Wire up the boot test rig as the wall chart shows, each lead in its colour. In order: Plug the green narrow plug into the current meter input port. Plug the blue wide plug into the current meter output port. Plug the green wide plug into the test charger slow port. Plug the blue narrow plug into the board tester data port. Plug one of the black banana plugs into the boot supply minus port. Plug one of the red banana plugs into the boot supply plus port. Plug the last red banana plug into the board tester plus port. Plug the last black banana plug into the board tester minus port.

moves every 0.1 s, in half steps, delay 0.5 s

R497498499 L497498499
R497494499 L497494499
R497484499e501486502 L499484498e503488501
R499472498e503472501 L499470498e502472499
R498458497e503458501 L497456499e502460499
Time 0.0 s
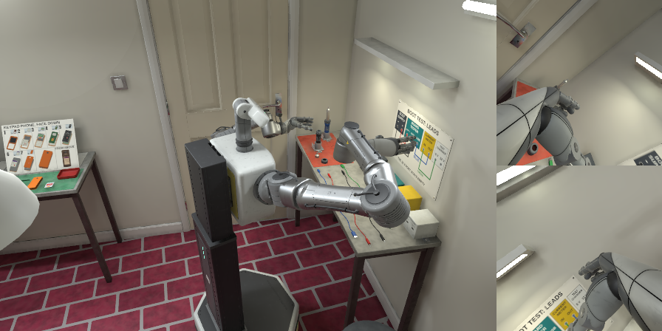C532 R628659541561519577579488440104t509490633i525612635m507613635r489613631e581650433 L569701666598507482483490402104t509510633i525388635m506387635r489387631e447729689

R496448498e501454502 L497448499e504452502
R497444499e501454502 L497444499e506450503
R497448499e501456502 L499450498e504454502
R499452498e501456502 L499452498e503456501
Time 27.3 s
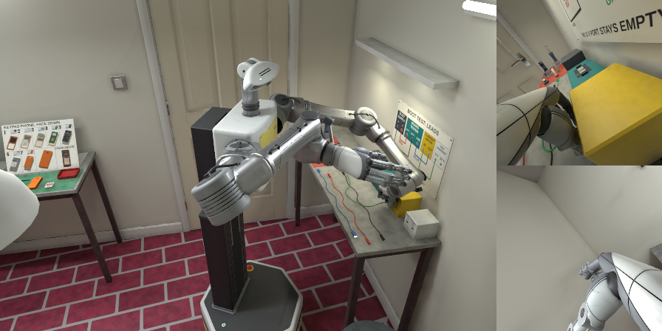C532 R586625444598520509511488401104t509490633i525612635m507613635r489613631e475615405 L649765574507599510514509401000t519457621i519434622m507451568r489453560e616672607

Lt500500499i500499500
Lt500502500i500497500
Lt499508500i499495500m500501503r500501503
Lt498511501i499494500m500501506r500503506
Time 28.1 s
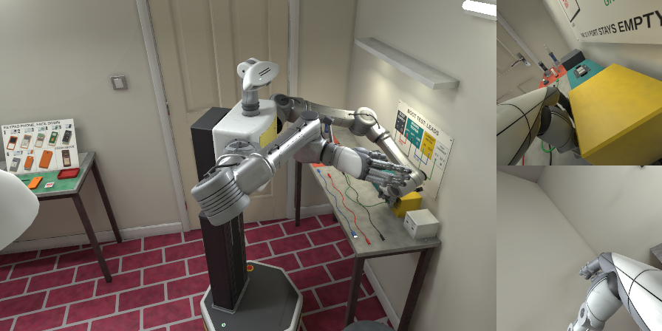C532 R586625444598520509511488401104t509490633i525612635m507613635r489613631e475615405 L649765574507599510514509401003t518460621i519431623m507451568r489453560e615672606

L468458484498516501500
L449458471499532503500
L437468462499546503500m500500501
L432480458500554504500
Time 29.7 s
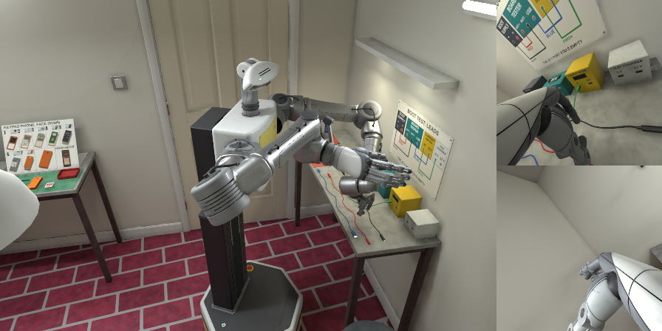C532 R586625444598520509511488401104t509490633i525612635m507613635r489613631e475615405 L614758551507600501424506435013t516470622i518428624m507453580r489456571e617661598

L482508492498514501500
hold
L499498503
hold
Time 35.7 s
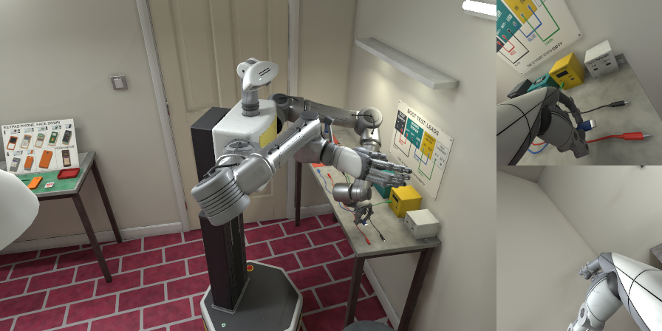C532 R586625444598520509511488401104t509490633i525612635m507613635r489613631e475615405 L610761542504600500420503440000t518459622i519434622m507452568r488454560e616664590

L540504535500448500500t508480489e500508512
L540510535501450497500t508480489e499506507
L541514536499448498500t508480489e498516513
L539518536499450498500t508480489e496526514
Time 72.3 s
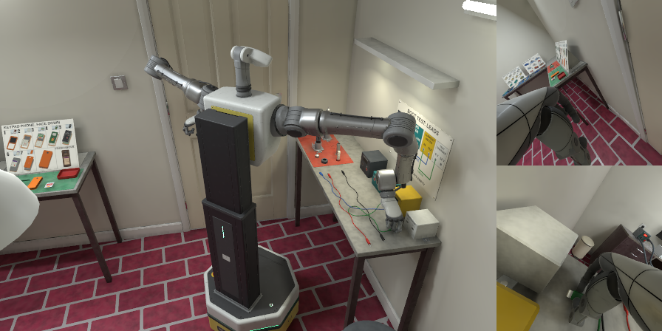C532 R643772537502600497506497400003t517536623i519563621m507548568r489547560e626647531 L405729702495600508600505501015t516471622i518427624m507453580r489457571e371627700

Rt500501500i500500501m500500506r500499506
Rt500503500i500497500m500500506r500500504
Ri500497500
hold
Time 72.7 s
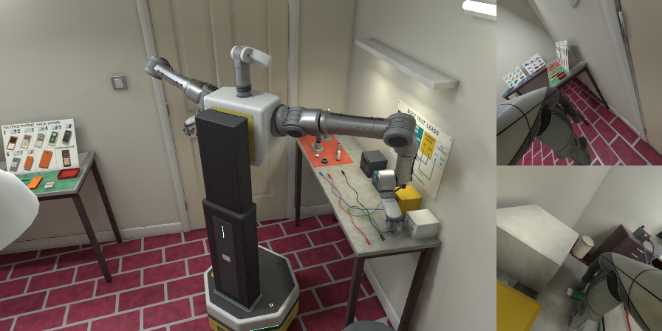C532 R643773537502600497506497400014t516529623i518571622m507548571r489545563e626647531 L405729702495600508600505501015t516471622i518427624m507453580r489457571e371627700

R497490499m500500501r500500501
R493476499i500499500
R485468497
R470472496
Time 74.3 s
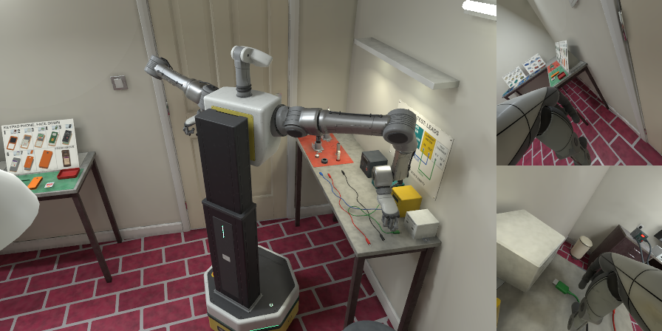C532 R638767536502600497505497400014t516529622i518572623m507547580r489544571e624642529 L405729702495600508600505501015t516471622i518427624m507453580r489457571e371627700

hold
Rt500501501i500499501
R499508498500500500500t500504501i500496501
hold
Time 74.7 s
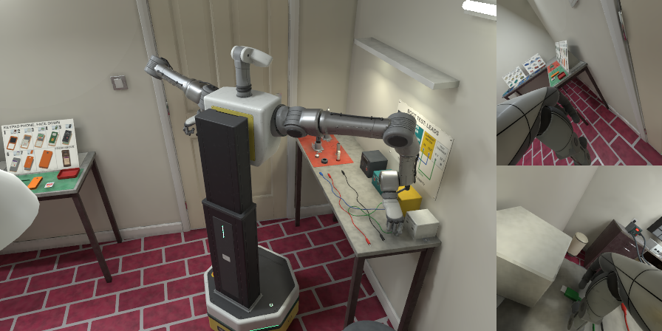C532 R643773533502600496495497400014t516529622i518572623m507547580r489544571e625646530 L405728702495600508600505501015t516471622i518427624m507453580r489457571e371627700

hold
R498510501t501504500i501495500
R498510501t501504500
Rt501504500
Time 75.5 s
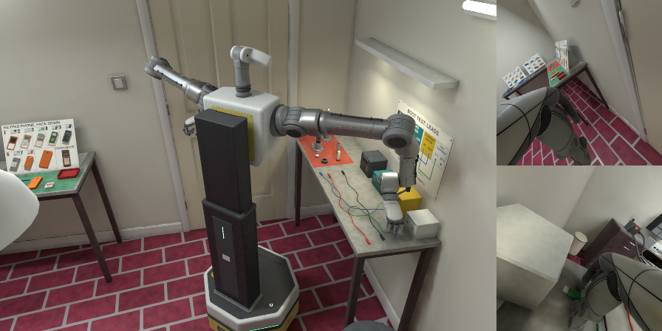C532 R644773533503600496494496400010t517533622i518571624m507547580r489544571e626648531 L405729702495600508600505501015t516471622i518427624m507453580r489457571e371627700

hold
Rt501504501
Rt500501500i500499500
Rt500503499i501496499m500500498r500500498
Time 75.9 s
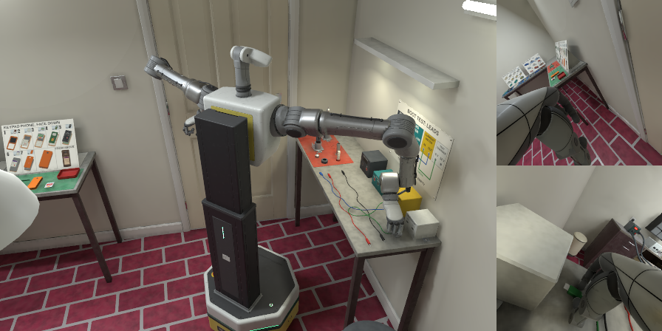C532 R643774532502600496494496400005t517537622i518569623m507547580r489544571e626648531 L405729702495600508600505501015t516471622i518427624m507453580r489457571e371627700

Ri501495498m500500496r500500497
Rt500503499r500500497
Rt500503499m500500497r500500497
Rt500502500m500500497r500500497
hold
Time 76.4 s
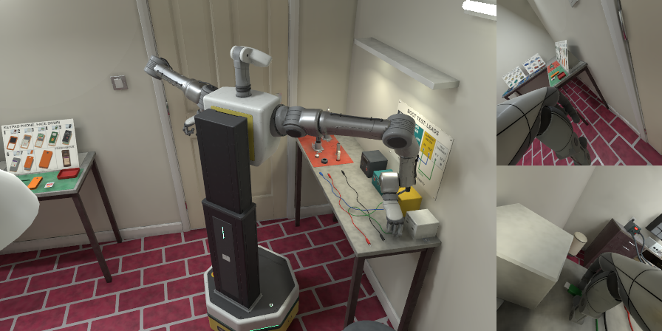C532 R643773533502600496494496400003t518540622i518569623m507547580r489544571e626648531 L405729702495600508600505501015t516471622i518427624m507453580r489457571e371627700

Rm500500497r500500497
Rt500504499i501494499m500500497r500501497
Rt500508497i501490497m500500497
Rt501511496i502487496m500500497r500501498
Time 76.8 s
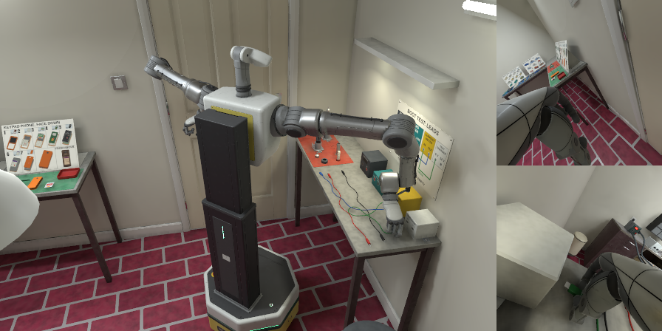C532 R643774533502600496494496400002t518540621i518569622m507547576r489544568e626648531 L405729702495600508600505501015t516471622i518427624m507453580r489457571e371627700

R500504500t501511496m500501497r500501498
R500502500t501511496r500501498
R500498500t501511496r500501498
R498496501t501511496
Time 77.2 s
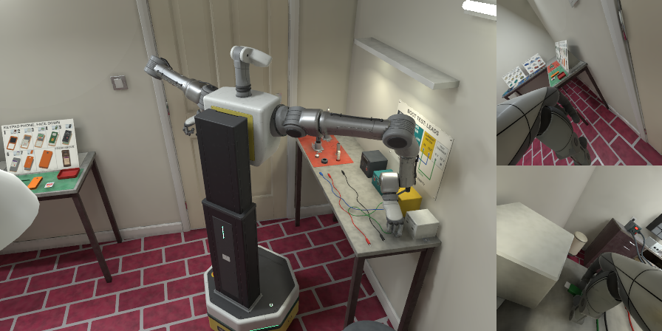C532 R643774533502600496494496400002t518540621i518569622m507547572r489544564e626648531 L405729702495600508600505501015t516471622i518427624m507453580r489457571e371627700

R496488500t501511497m500500499r500501499
R493478499500498500500t501511496
R493470504499492498500t501512496
R493468511496486498500t501512495
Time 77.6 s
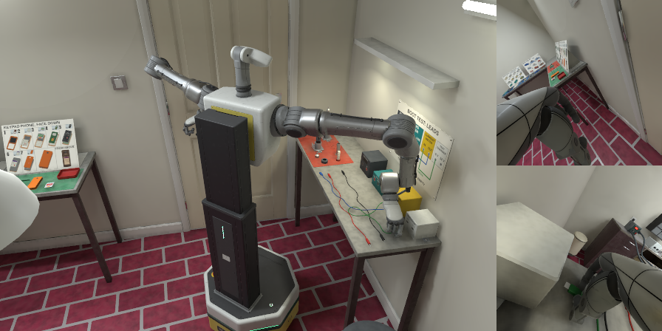C532 R643774533502600496494496400001t518540621i518567622m507548569r489546562e626648531 L405729702495600508600505501015t516471622i518427624m507453580r489457571e371627700

R495470519492478498500t501512496
R499474523491474496500t501511496
R508484518493480495500t501511496
R513490511496490498500t501511496
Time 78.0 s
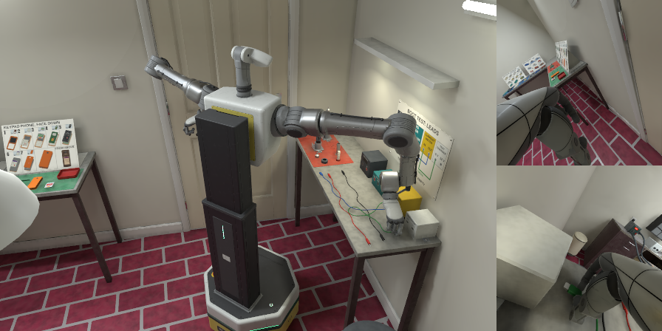C532 R643772533502600496495496400001t518540621i518567623m507548568r489547560e625646530 L405728702495600508600505501015t516471622i518427624m507453580r489457571e371627700

R511496503t501511496
Rt501511496
Rt501511495
Rt501511495
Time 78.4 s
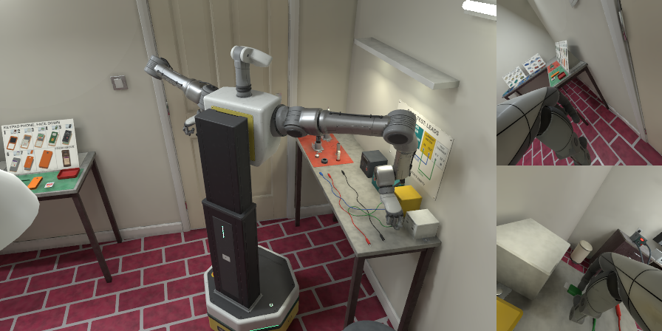C532 R643766536505600492509492401001t518540622i518567623m507548568r489547560e625643530 L405728702495600508600505501015t516471622i518427624m507453580r489457571e371627700

Rt501511496
Rt501511496
R500498500t501511496
R505498502t501511496
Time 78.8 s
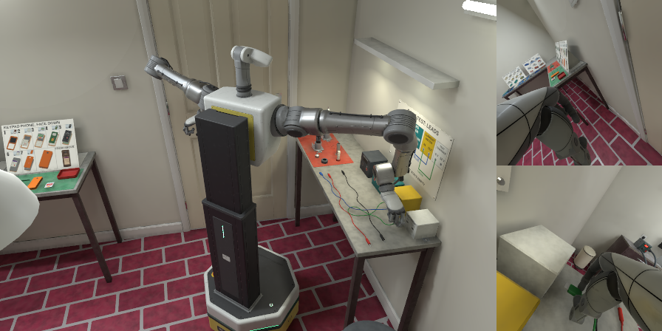C532 R645765538506599491514490401001t518540622i518567623m507548568r489547560e625643530 L405728702495600508600505501015t516471622i518427624m507453580r489457571e371627700

R511496503t501511496
R514496501t501511496
R514498501t501511496
R512500500t501511496
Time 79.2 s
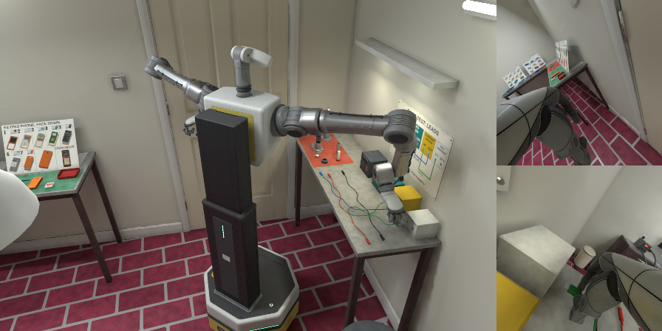C532 R645765538506599491514490401001t518540621i518567623m507548568r489547560e625643530 L405729702495600508600505501015t516471622i518427624m507453580r489457571e371627700

R509498500t501511496
R507498501t501511496
R505498502t501511496
R504498500t501511496
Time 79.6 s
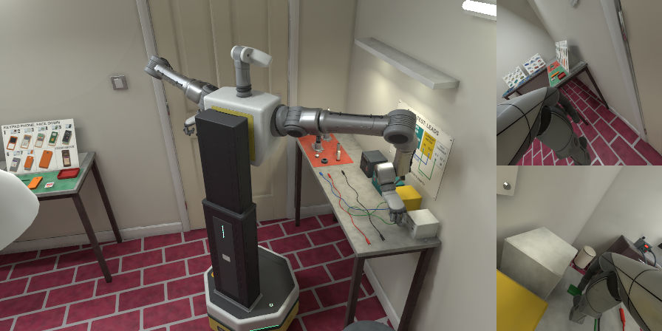C532 R647764538506599491514490401001t518540621i518567623m507548568r489547560e625643531 L405728702495600508600505501015t516471622i518427624m507453580r489457571e371627700

Rt501511496
Rt501511496
Rt501511496
Rt501511496
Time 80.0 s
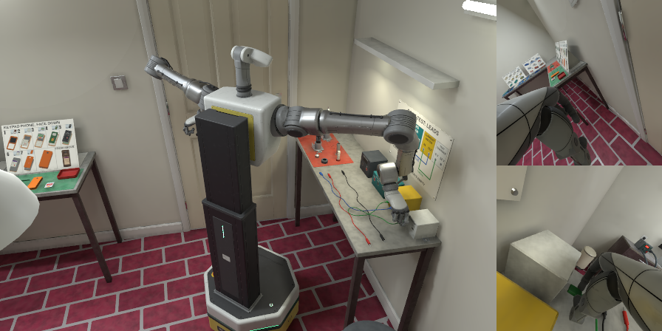C532 R650764539506599491514490401001t518540621i518567623m507548568r489547560e625643531 L405728702495600508600505501015t516471622i518427624m507453580r489457571e371627700

Rt501511496
R500500500t501511496
R503500501t501511496
R505500502t501511496
R508498502t501511496
R511500503t501511496
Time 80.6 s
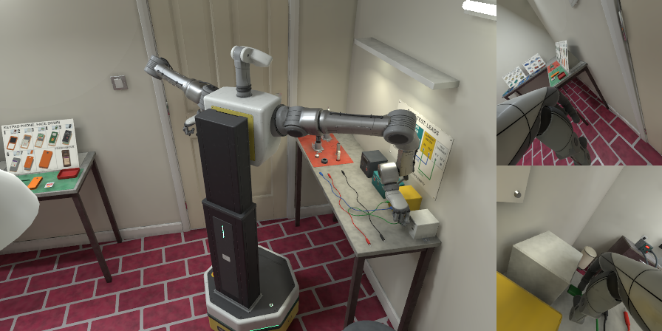C532 R650764539506599491514490401001t518540621i518567623m507548568r489547560e625643531 L405729702495600508600505501015t516471622i518427624m507453580r489457571e371627700

R513500502t501511496
R513500502t501511496
R511500503t501511496
R511502503t501511496
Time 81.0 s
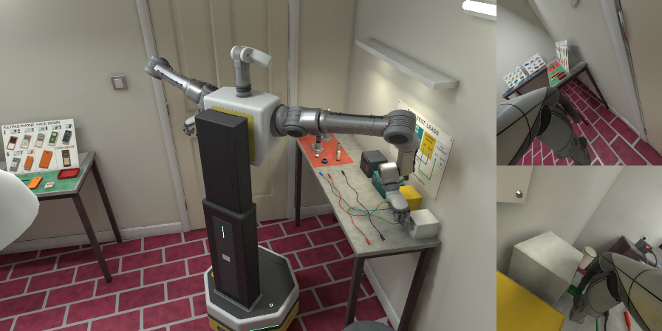C532 R651764539506599491514490401001t518540621i518567623m507548568r489547560e626644531 L405729702495600508600505501015t516471622i518427624m507453580r489457571e371627700

Rt501511496
R512502500t501511496
R508500498t500511496
Rt500511496
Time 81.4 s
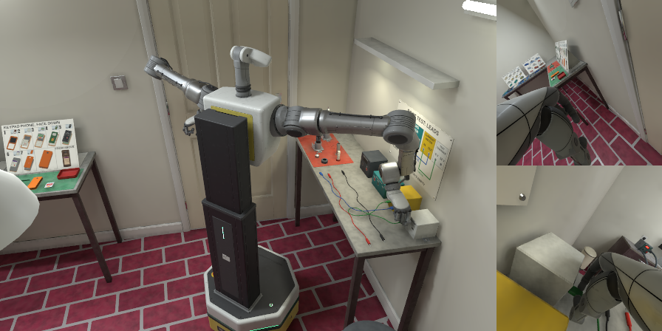C532 R652764539506599491513490401001t518540621i518567623m507548568r489547560e626644532 L405729702495600508600505501015t516471622i518427624m507453580r489457571e371627700

R507500501t500511496
Rt500511496
Rt500511496
Rt500511496
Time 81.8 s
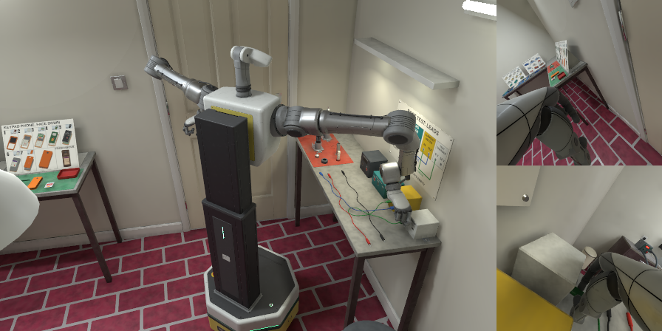C532 R652765539506599491513490401001t518540621i518567623m507548568r489547560e626644532 L405729702495600508600505501015t516471622i518427624m507453580r489457571e371627700

Rt500511496
Rt500511496
R503500501t500511496
R496500500t500511496
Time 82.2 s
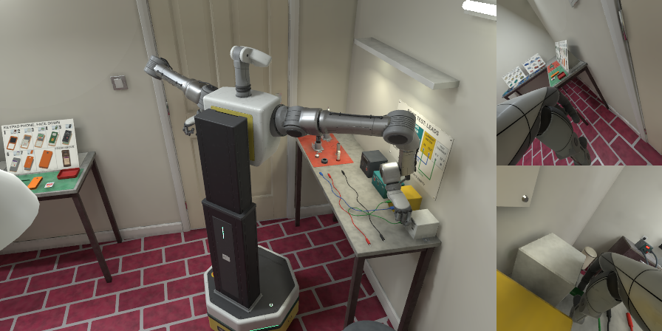C532 R652764539506599491513490401001t518540621i518567623m507548568r489547560e626644532 L405729702495600508600505501015t516471622i518427624m507453580r489457571e371627700

R493500499t500511496
Rt500511496
Rt500511496i502488495
Rt500511496
Rt500511496
Rt500511496
Rt500511496
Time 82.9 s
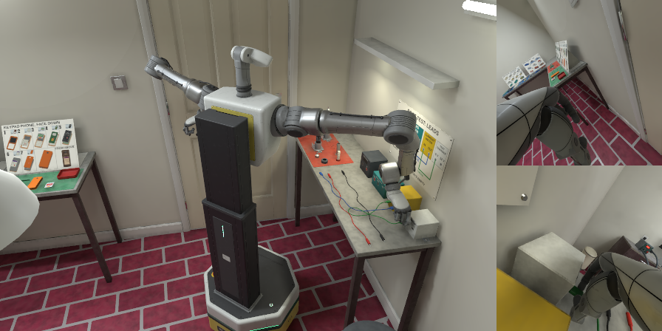C532 R652765539506599491514490401001t518540621i518567623m507548568r489547560e626644532 L405728702495600508600505501015t516471622i518427624m507453580r489457571e371627700

R496500500t500511496
Rt500511496
Rt500511496
Rt500511496
Rt500511496
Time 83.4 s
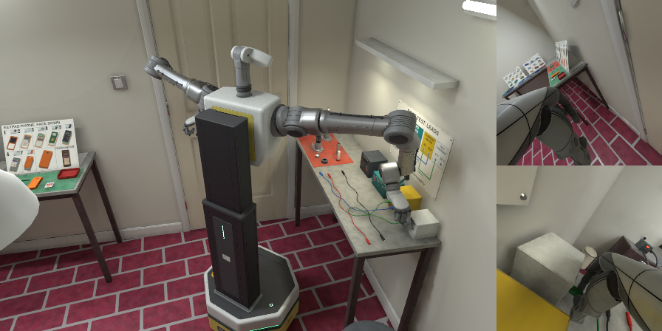C532 R652765539506599491513490401001t518540621i518567623m507548568r489547560e626644531 L405728702495600508600505501015t516471622i518427624m507453580r489457571e371627700

Rt500511496
R488498500t500511496
R480498497t500511496
R476498495t500511496
R476498495t500511496
R476498495t500511496
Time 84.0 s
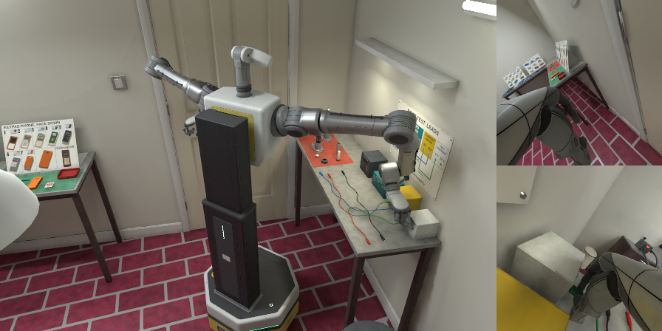C532 R652765539506599491513490401001t518541621i518567623m507548568r489547560e626644532 L405728702495600508600505501015t516471622i518427624m507453580r489457571e371627700

R477498497t500511496
R486498496t500511496
Rt500511496
Rt500511496
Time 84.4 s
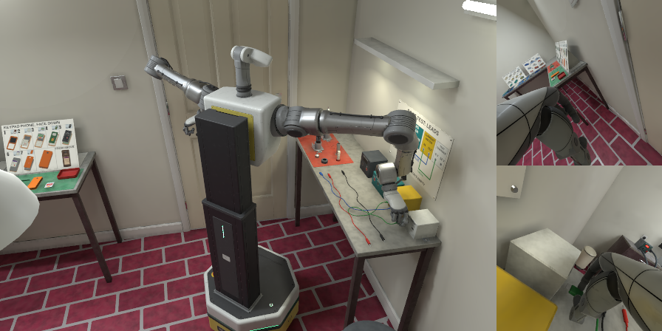C532 R648765539506599491514490401001t518540621i518567623m507548568r489547560e625644531 L405729702495600508600505501015t516471622i518427624m507453580r489457571e371627700

Rt500511496
Rt500511496
Rt500511496
R502498499t500511496
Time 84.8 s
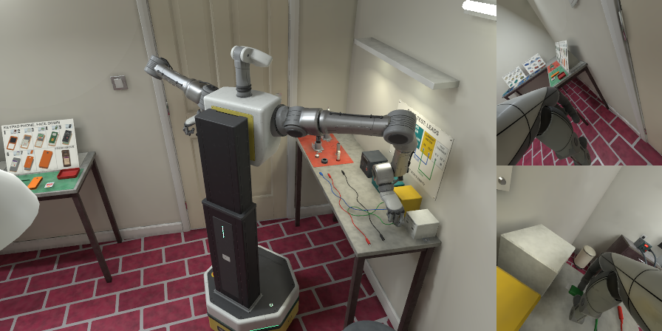C532 R645765538506599491514490401001t518540621i518567623m507548568r489547560e625643530 L405729702495600508600505501015t516471622i518427624m507453580r489457571e371627700

R506496499t500511496
R513496499t500511496
R519496501t500511496
R517498502t500511496
R514498501t500511496
R512498500t500511496
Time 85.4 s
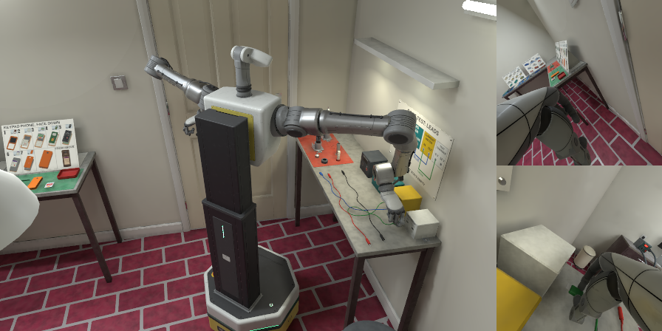C532 R645765538506599491514490401001t518540621i518567623m507548568r489547560e625643530 L405729702495600508600505501015t516471622i518427624m507453580r489457571e371627700

R509498500t500511496
R505498502t500511496
R503498501t500511496
R502498499t500511496
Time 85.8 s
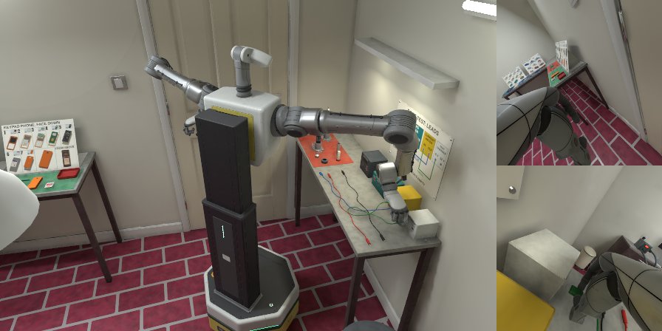C532 R649764539506599491514490401001t518540621i518567623m507548568r489547560e625643531 L405729702495600508600505501015t516471622i518427624m507453580r489457571e371627700

Rt500511496
Rt500511496
Rt500511496
Rt500511496
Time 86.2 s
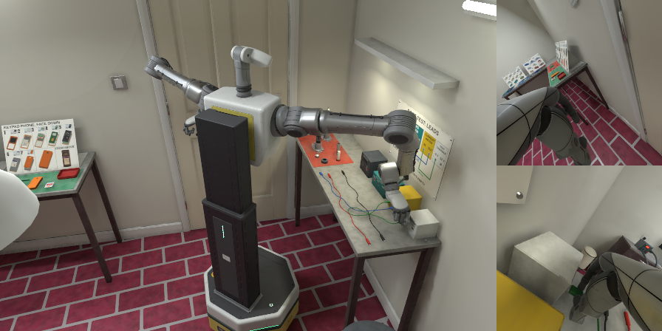C532 R651764539506599491514490401001t518540621i518567623m507548568r489547560e625644531 L405729702495600508600505501015t516471622i518427624m507453580r489457571e371627700

Rt500511496
Rt500511496
R502498499t500511496
Rt500511496
Rt500511496
Rt500511496
Rt500511496
Rt500511496
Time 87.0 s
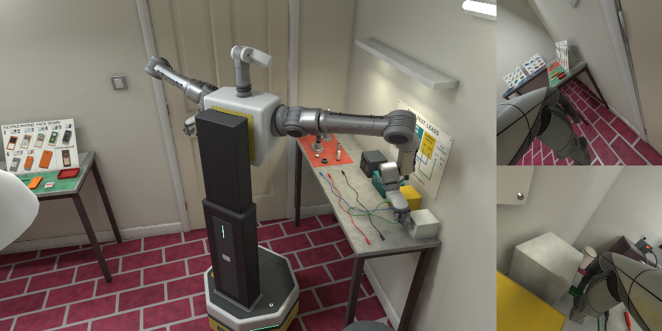C532 R651764539506599491514490401001t518540621i518567623m507548568r489547560e625644531 L405729702495600508600505501015t516471622i518427624m507453580r489457571e371627700

R502500499t500511496
R504500500t500511496
R507500501t500511496
R510500501t500511496
R513502502t500511496
R513502502t500511496
R513502502t500511496
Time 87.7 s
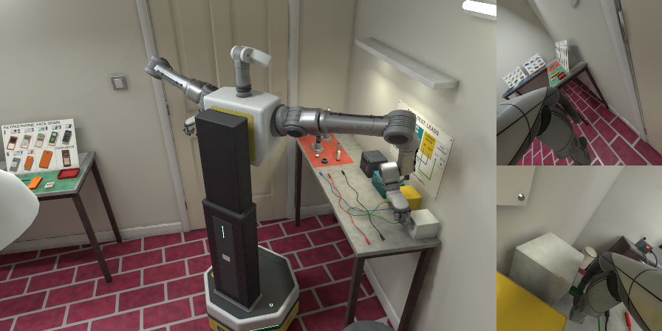C532 R651764539506599491514490401001t518540621i518567623m507548568r489547560e625644531 L405729702495600508600505501015t516471622i518427624m507453580r489457571e371627700

Rt500511496
R513502502t500511496
R509502500t500511496
Rt500511496
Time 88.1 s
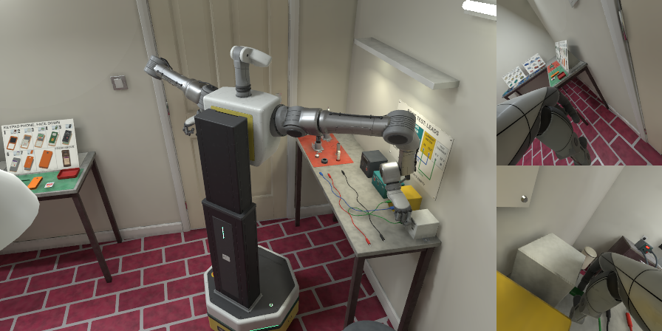C532 R652764539506599491513490401001t518540621i518567623m507548568r489547560e626644531 L405729702495600508600505501015t516471622i518427624m507453580r489457571e371627700

R508500498t500511496
R509500500t500511496
Rt500511496
R510500501t500511496
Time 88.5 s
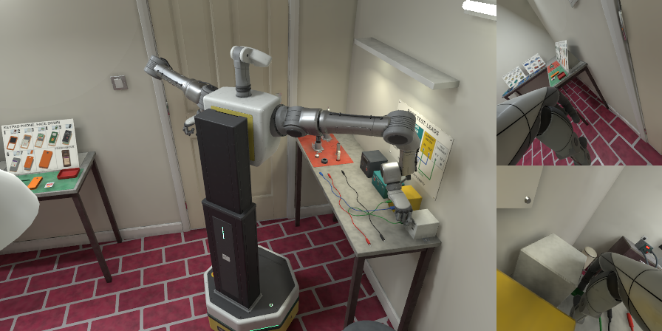C532 R653764539506599491513490401001t518540621i518567623m507548568r489547560e626645532 L405729702495600508600505501015t516471622i518427624m507453580r489457571e371627700

Rt500511496
Rt500511496
Rt500511496
R507502501t500511496
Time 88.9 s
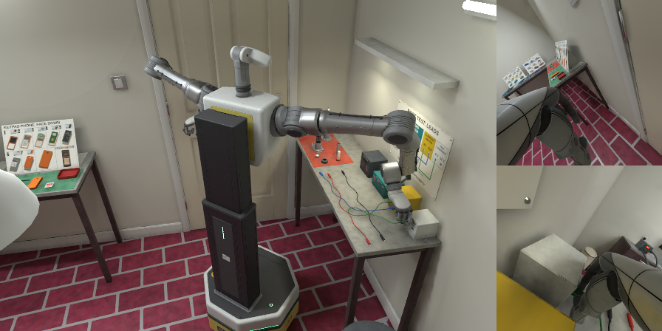C532 R653764539506599491513490401001t518540621i518567623m507548568r489547560e626645532 L405729702495600508600505501015t516471622i518427624m507453580r489457571e371627700

R502502499t500511496
R495502498t500511496
Rt500511496
R497500499t500511496
Rt500511496
Rt500511496
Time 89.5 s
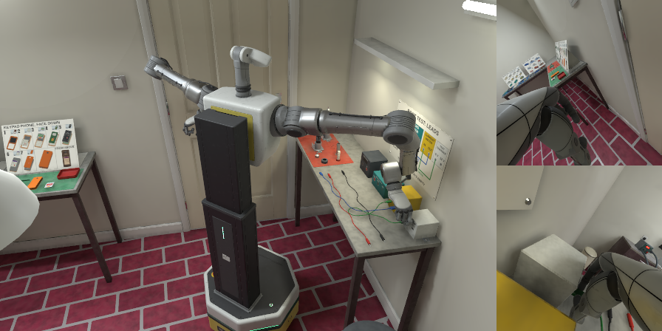C532 R653764539506599491513490401001t518540621i518567623m507548568r489547560e626645532 L405729702495600508600505501015t516471622i518427624m507453580r489457571e371627700

Rt501513495i503486493
R500500500t501517493i504482491
R502498499t501518492i504481490
R504498500t501519493i503480490
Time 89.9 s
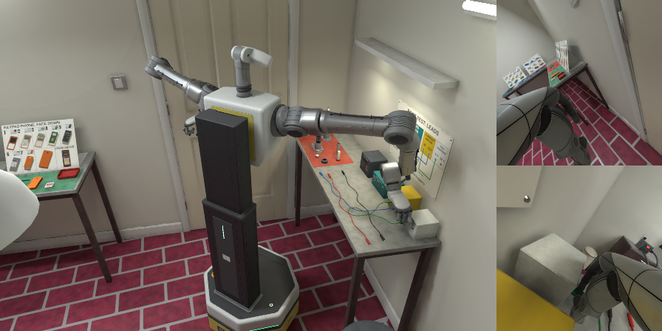C532 R653765539506599491513490401001t518540621i518567623m507548568r489547560e626644532 L405728702495600508600505501015t516471622i518427624m507453580r489457571e371627700

R507498501t501518492e503496510
R511500503t501517493i499480489e504500507
R514500508t501517493i496480489e503502505
Rt502517493
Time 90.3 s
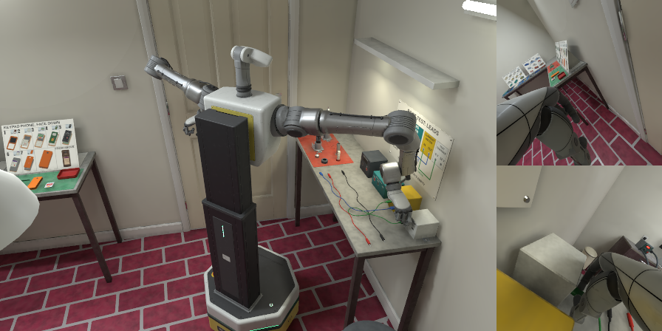C532 R653765539506599491513490401001t518541621i519567623m507548568r489547560e626644531 L405729702495600508600505501015t516471622i518427624m507453580r489457571e371627700

R513502506
R510500501
R506498499
R506496499
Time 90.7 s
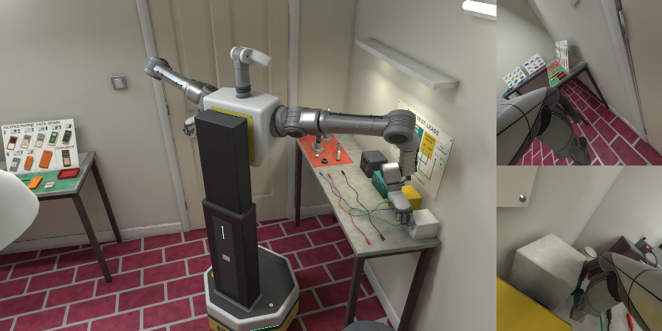C532 R653764538506599491513490401000t518542621i527567623m507548568r489547560e626644532 L405729702495600508600505501015t516471622i518427624m507453580r489457571e371627700

hold
R507498501
hold
hold
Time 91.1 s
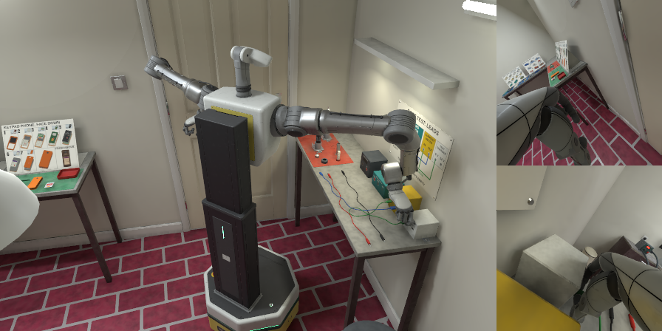C532 R654765539506599491513490401000t518542621i520567623m507548568r489547560e626644533 L405729702495600508600505501015t516471622i518427624m507453580r489457571e371627700

R502500499
R496500498
R496500498
hold
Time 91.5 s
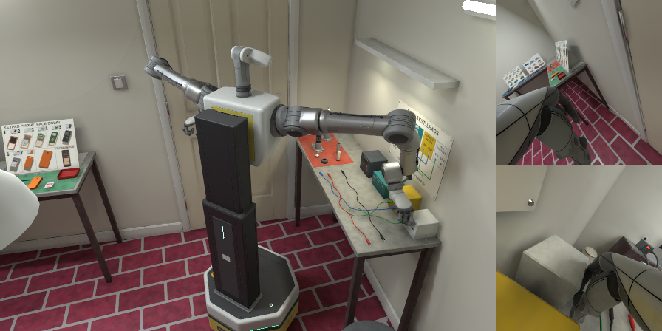C532 R654764539506599491513490401000t518541621i520567623m507548568r489547560e626644533 L405729702495600508600505501015t516471622i518427624m507453580r489457571e371627700

hold
R502498499
R504498500t503514495i501484493
Rt501505498i500494498
